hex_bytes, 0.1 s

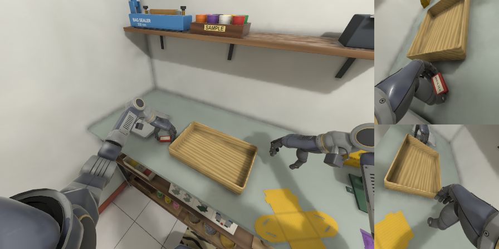R 357 437 298, 0 100 0, -56 0 83, 55, tips 15 12 124, 21 82 125, 4 82 125, -12 82 122, -28 84 109. L -121 554 515, 0 100 0, -100 0 -7, 59, tips 15 -10 124, 21 -83 125, 4 -85 125, -12 -85 121, -28 -89 109. Base. Camera 1371, 0 66 75, 100 0 0

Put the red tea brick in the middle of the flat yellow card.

8008008008008008006DB8008008008008008008008008008008008008008008008008008008008008006927FF7AA7FB7F383C7FA8008117F380081D80080081F7FA800800800
